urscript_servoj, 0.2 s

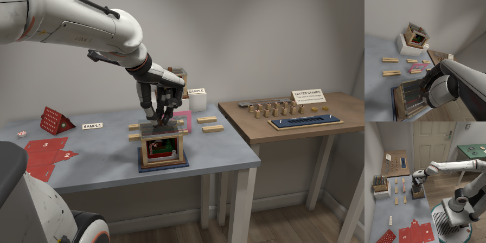R joints 20 -25 129 -33 49 21, 453 -180 138, 2 -2 -100, 73 -68 3, 7, tips 21 52 176, 34 80 178, 9 81 178, -15 61 79, -31 59 72. Torso joints 325. Base. Camera -224 -147 450, 89 -14 -43, -16 -99 -2
servoj([0.3536, -0.4388, 2.2433, -0.5846, 0.8562, 0.3618])
rq_move(242)
set_thumb([0.021, 0.052, 0.176])
set_index([0.034, 0.080, 0.178])
set_middle([0.009, 0.081, 0.178])
set_ring([-0.015, 0.061, 0.079])
set_little([-0.031, 0.059, 0.072])
set_torso([0.325])
set_base([0.000, 0.000, 0.0000])

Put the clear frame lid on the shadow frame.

servoj([0.3529, -0.4365, 2.2551, -0.5868, 0.8408, 0.3751])
rq_move(255)
set_thumb([0.022, 0.065, 0.172])
set_index([0.033, 0.073, 0.176])
set_middle([0.008, 0.075, 0.175])
set_little([-0.030, 0.059, 0.072])
